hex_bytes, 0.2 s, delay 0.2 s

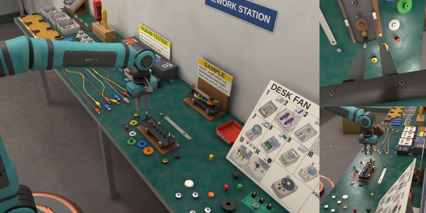R -68 733 978, 0 100 0, -82 0 -57, 24. Camera 1639, 0 60 80, 100 0 0

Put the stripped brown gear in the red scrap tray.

82D7E98F0800800800C79
